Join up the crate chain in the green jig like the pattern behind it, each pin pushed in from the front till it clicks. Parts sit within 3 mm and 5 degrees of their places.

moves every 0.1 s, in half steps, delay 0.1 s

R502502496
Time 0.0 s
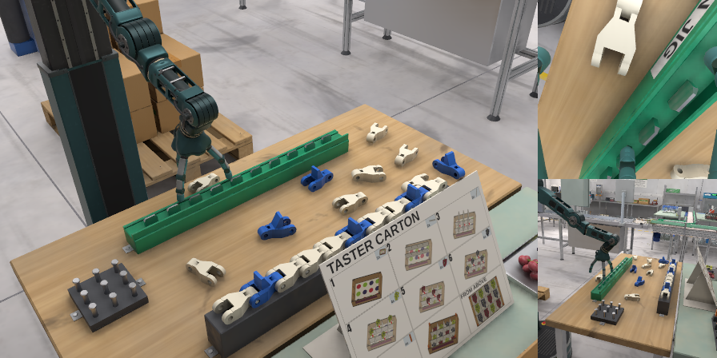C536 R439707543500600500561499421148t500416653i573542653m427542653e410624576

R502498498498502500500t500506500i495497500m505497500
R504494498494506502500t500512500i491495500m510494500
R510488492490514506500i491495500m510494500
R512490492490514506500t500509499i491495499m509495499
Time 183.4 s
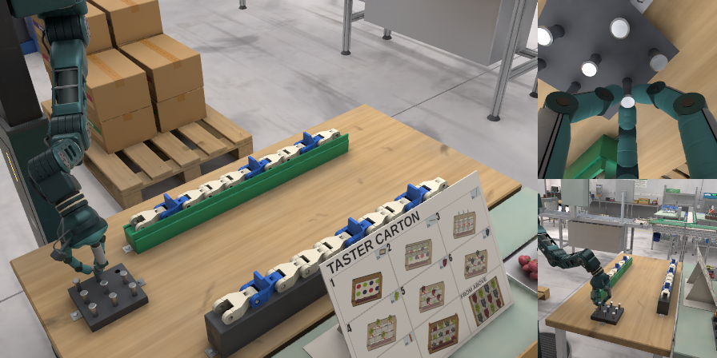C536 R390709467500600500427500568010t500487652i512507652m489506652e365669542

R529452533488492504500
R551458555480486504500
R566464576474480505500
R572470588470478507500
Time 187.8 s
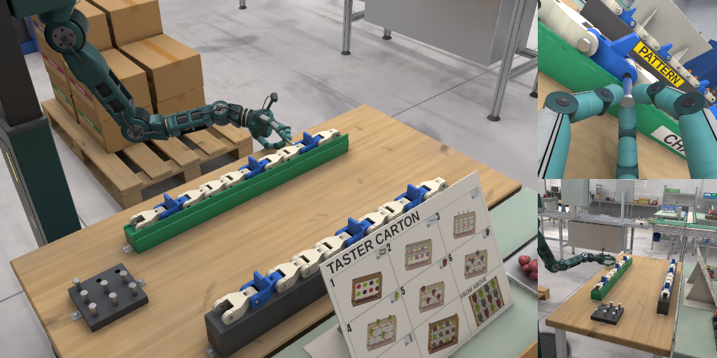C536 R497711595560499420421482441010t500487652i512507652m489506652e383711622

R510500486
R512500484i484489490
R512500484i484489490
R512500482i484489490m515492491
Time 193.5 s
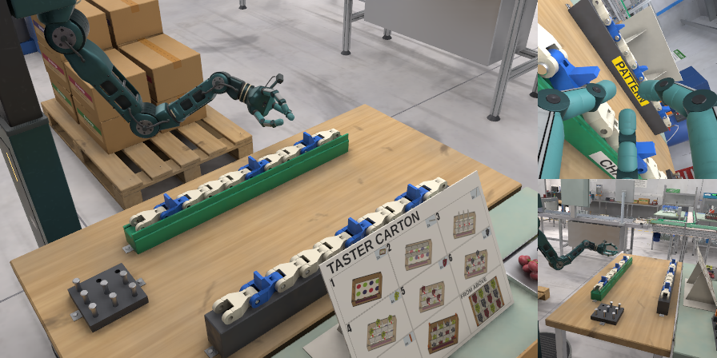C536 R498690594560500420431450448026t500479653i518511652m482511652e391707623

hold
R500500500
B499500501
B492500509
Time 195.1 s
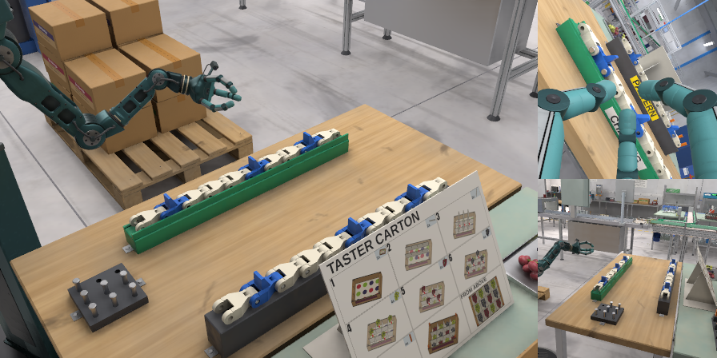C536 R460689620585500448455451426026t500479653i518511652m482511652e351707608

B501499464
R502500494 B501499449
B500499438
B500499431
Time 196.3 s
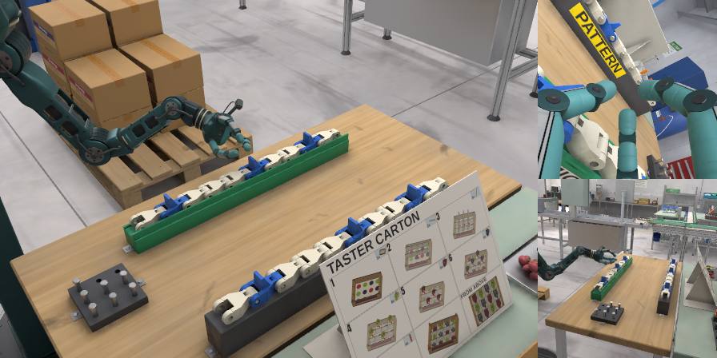C536 R468689554557500418429450450026t500479653i518511652m482511652e362707587

R500500504
hold
hold
hold
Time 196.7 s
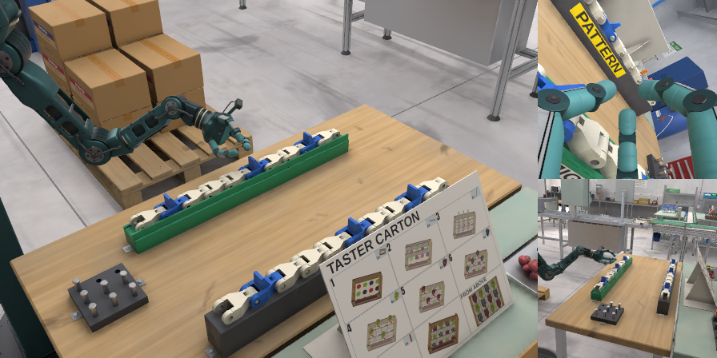C536 R468689555558500418429450450026t500479653i518511652m482511652e362707587

R494498492504502500500 B500500500
R488496482510506500500
R479492465518510498500
R471490451524516499500
R467492441530518499500
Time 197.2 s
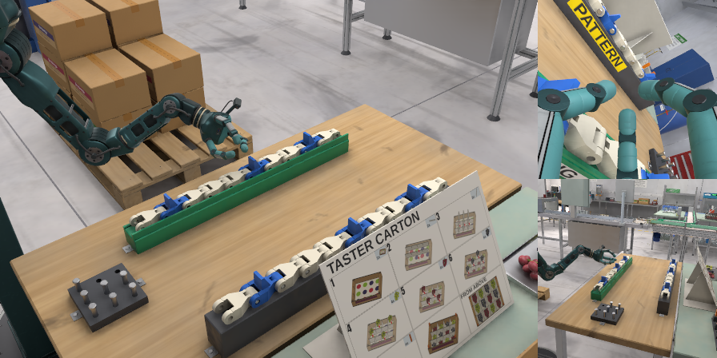C536 R465689551554506416427454449026t500479653i518511652m482511652e362707586

R465494439532518501500
R465496437532518501500
R467496437530520501500
R468498435530520499500
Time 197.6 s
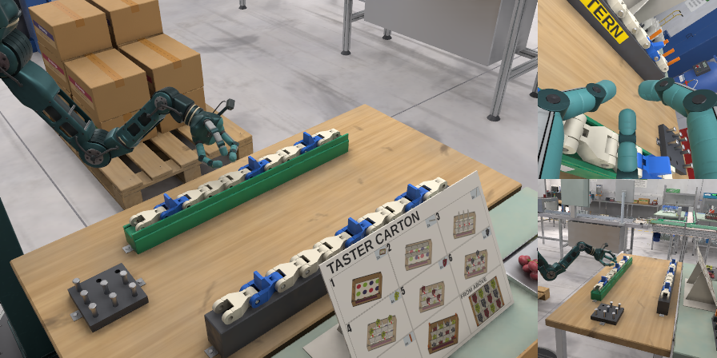C536 R458688538544525413421465450026t500479653i518511652m482511652e365706582

R468500435532520499500
R466502435532520501500
R465502437532520501500
R466504435532518501500
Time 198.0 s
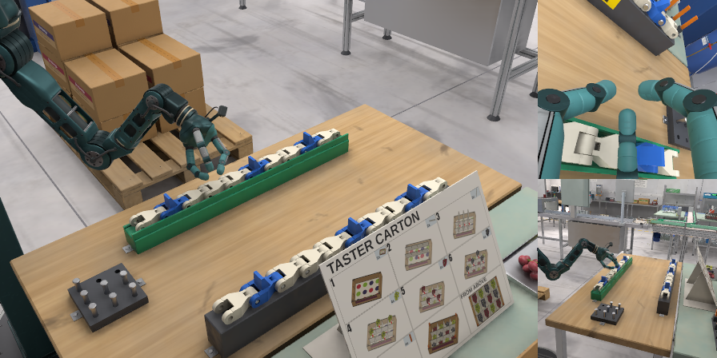C536 R451689525531544416414476455026t500479653i518511652m482511652e368703575

R466504435530518499500
R466506435530518499500
R463506437532520501500
R461508437532520501500
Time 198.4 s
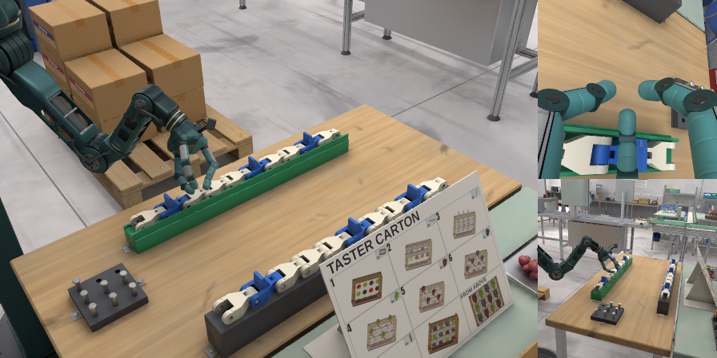C536 R443690512521562424408486463026t500479653i518511652m482511652e371699565

R461508437532520501500
R459512437532518499500
R457512437532518499500
R457512439532518499500
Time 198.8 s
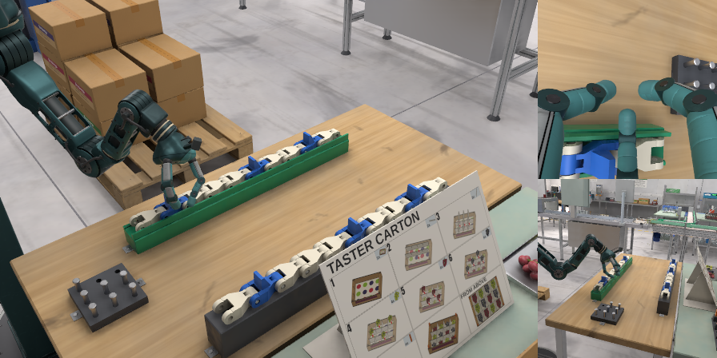C536 R435693499511578439404493474026t500479653i518511652m482511652e372694553

R457512441532518501500
R457514441530518501500
R455514443530518499500
R455512443530520499500
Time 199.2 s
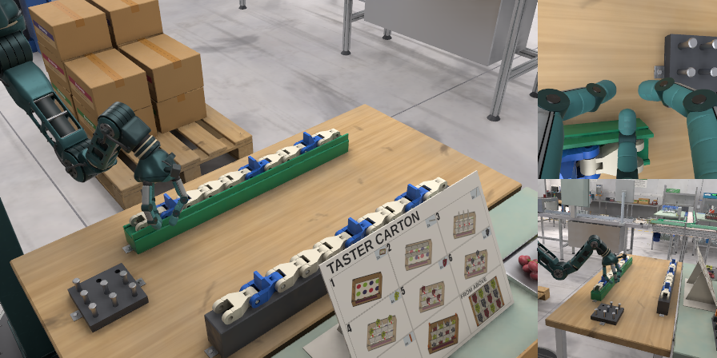C536 R425696487504590457401498485026t500479653i518511652m482511652e369689541

R453514443532520499500
R453514443532518499500
R453514443530518499500
R455514445528516499500
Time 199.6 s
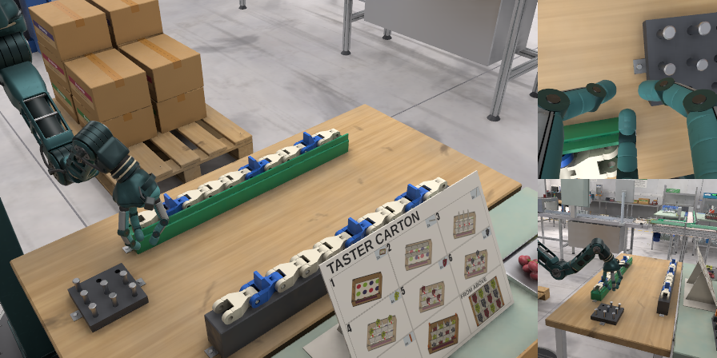C536 R416699476501598478400500499026t500479653i518511652m482511652e365682529

R457512451526516499500
R467510463520512498500
R479506475514508500500
R490502490506504500500
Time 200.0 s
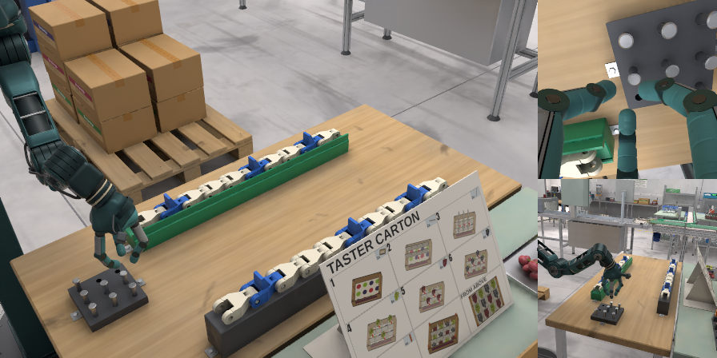C536 R407702466500600497401500510026t500479653i518511652m482511652e359675520

hold
hold
R500500500
R500502500
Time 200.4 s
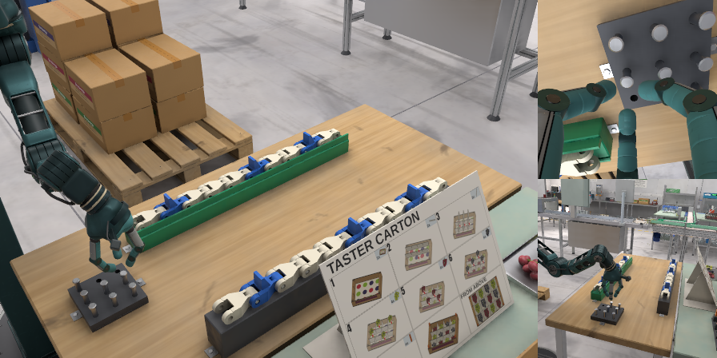C536 R406702465500600500401500512026t500479653i518511652m482511652e359674518

R500508500
R502514500
R502526498
R502534498
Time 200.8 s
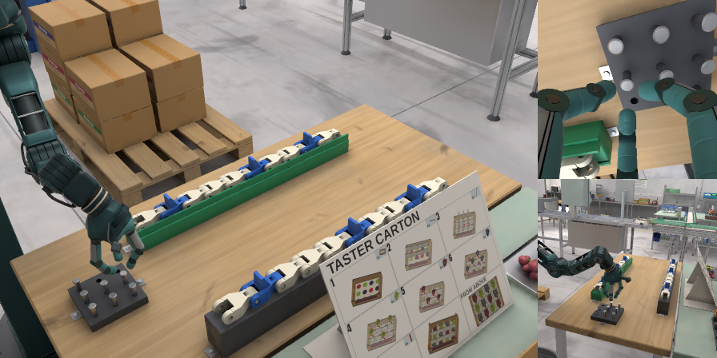C536 R406704465500600500401500512026t500479653i518511652m482511652e359674519

R500534500
R500526500
R500516500
R500508500
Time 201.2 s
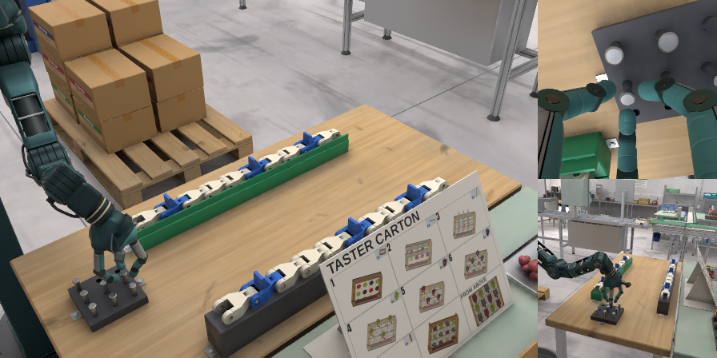C536 R406710464500600500401500512026t500479653i518511652m482511652e358677520

hold
hold
Rt500504499i498499500m502499500
Rt500506499i496498500m504498500
Rt500506500
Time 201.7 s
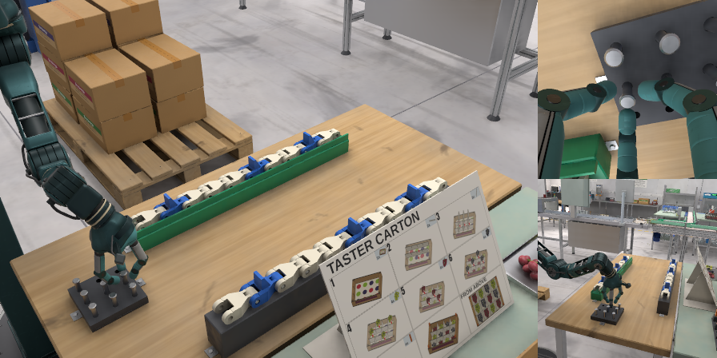C536 R406711464500600500401500512024t500480652i518510652m482510652e358677520

Rt500504500i496498500m504498500
Rt500504500i496498500m504498500
Rt500505500i496498500m504498500
Ri496498500m505497500
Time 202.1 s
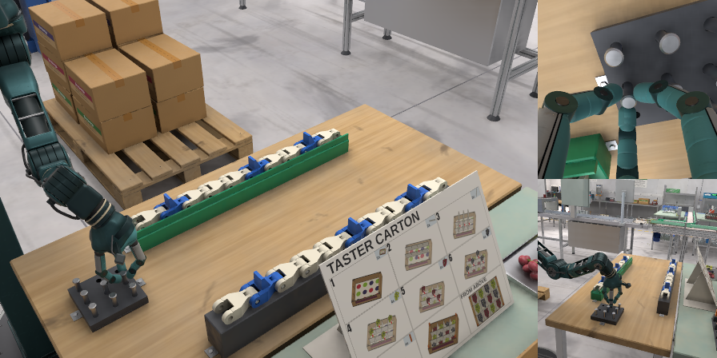C536 R406711464500600500401500512013t500486653i513508653m487508653e358677520

Rt500502499i497498498m504498498
Rt500506496i491495494m510494494
Rt500511493i485491490m516491490
Rt500512493i484491490m516491490
Ri485491491
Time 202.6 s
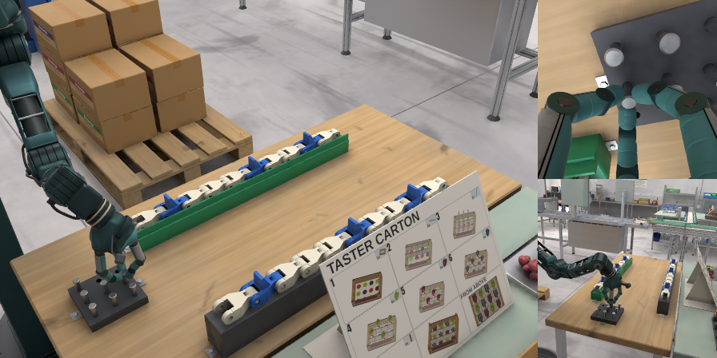C536 R406711464500600500401500512010t500488652i512507652m488507652e358677520

hold
hold
R500494500
R500488500
R500474502
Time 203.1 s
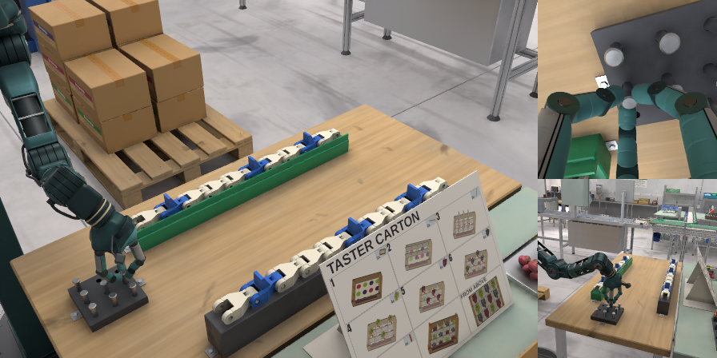C536 R406711464500600500401500512010t500488651i512507652m488507652e358677520

R502462504498500500500
R516452518492496500500
R531452539486494500500
R548460565476490497500
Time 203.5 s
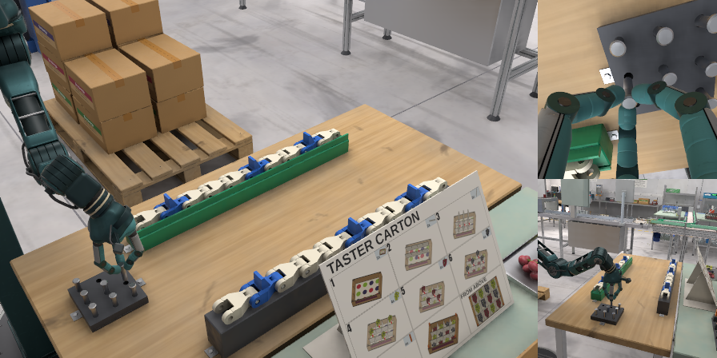C536 R407704466500600497401500511010t500488651i512507652m488507652e359676520

R562470583468488497500
R568476596464486497500
R568476598464486495500
R566478598464486495500
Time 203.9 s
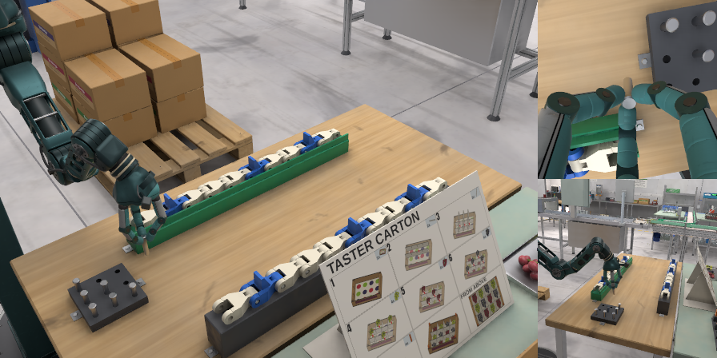C536 R418697478503598480400504504010t500488651i512507652m488507652e366684532

R564480598464486495500
R562484599464486495500
R556490601466486495500
R544496585472488497500
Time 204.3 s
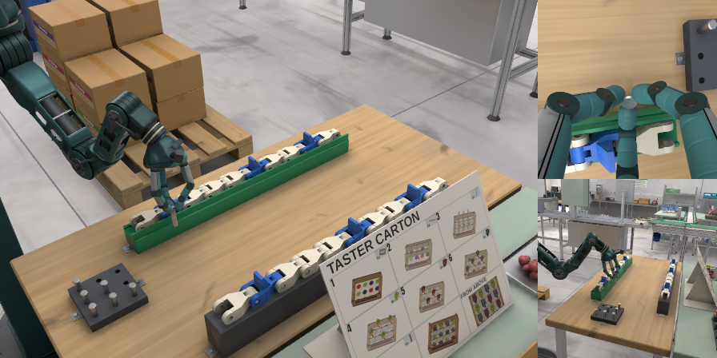C536 R433692501510588453401507491010t500488651i512507652m488507652e372692550

R530498567478492497500
R525500557482494498500
R525502559482492498500
R530504579476490495500
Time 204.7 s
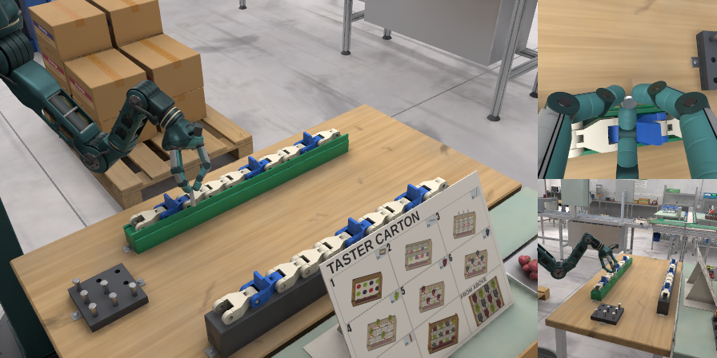C536 R441691516516578439402507483010t500488651i512507652m488507652e373697563

R534506599470488493500
R535508611468486493500
R533510611466486495500
R533514611466486495500t500510495m516492490
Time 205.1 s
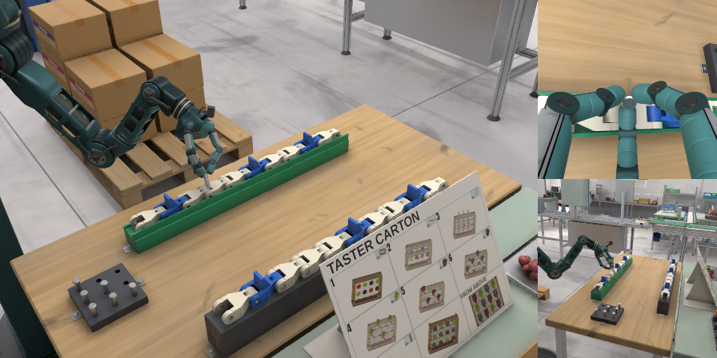C536 R448692534524564427404506474010t500488651i512507652m488507652e370702577

R535514611466486495500
R539518609466484495500
R542522605466484495500
R546528599466482495500
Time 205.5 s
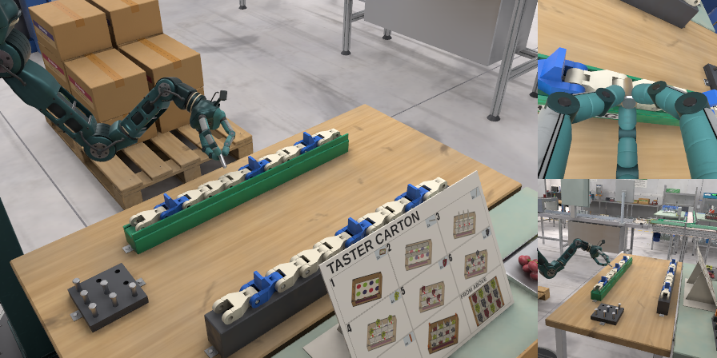C536 R454694554532546417407502464010t500488652i512507652m488507652e365705590

R552534591466480495500
R560540581466480495500
R568546572466478495500
R573546558468478497500
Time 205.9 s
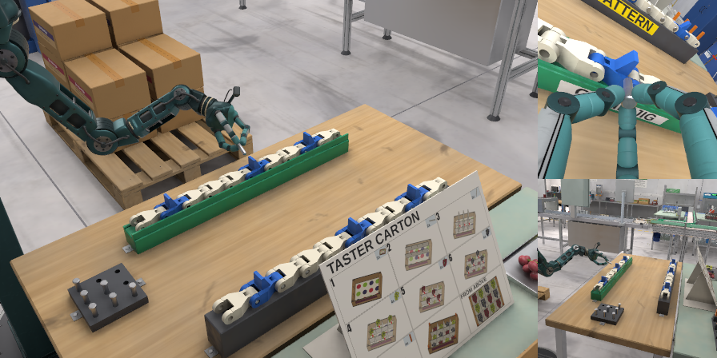C536 R467701576546520413413493452010t500488652i512507652m488507652e364705598

R569546544472478497500
R555534529480482500500
R538524515488488500500
R520510504494494500500
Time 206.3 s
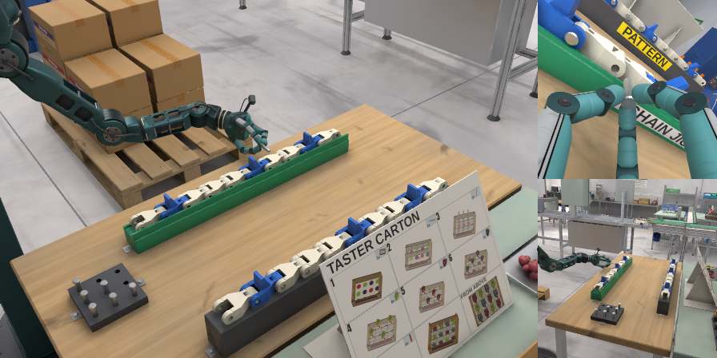C536 R481709587558502419420484442010t500488652i512507652m488507652e371699601

hold
hold
hold
hold
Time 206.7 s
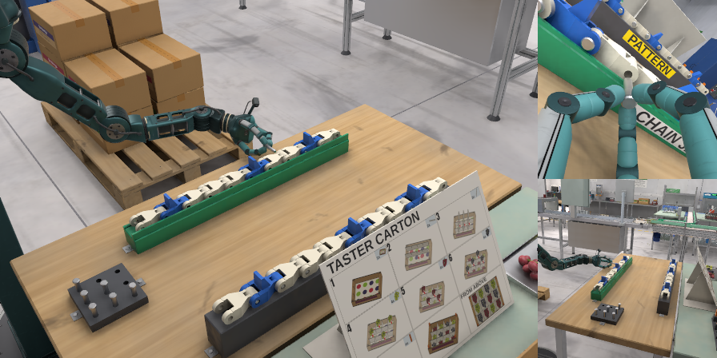C536 R483710588561500420422482440010t500488652i512507652m488507652e373698601

hold
R500498496m516492490
Rm516492490
Rm516492490
Rm516492490
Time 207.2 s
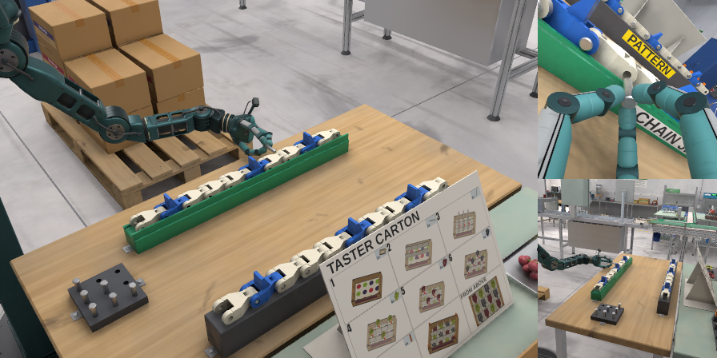C536 R483710587561500420422482440010t500488652i512507652m488507652e373698601

Rm516492490
Rm516492490
R502500498498502502500m516492490
R504500496494502504500m516492490
R508500492492502508500m516492490
R510502490490502510500m516492490
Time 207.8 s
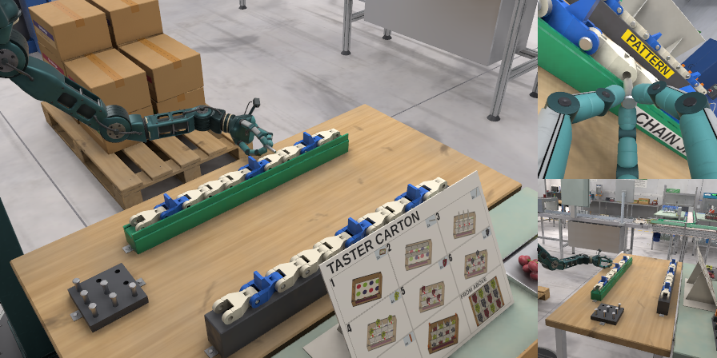C536 R484710587560499420421480441010t500488652i512507652m488507652e374697601

R512500488492502508500m516492490
R510500488496502504500m516493490
R510500488498502502500m516493490
R512500486m516493490
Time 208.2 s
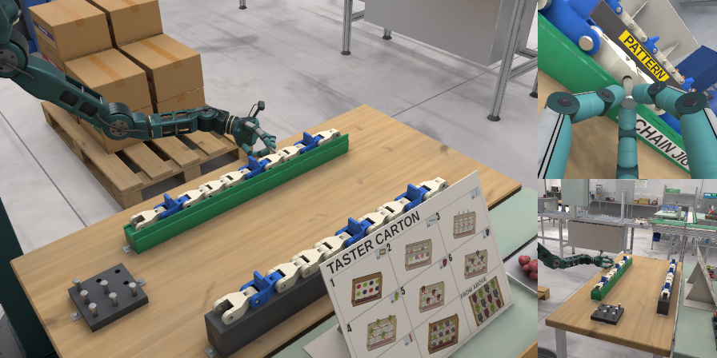C536 R486711584559498419422473444010t500488652i512507652m488507652e376695601

R512500482m516493491
R512500482m516493491
R510498486m516493491
R506500492m516493491
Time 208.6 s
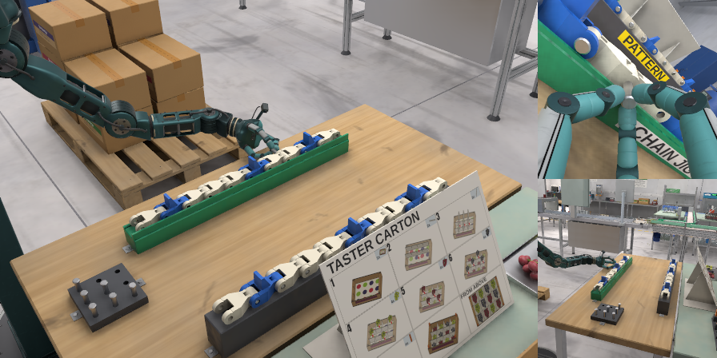C536 R488711581558498419422472444010t500488652i512507652m488507651e379693600

R504500494m516493491
Rm516493491
Rm516493491
Rm516493491
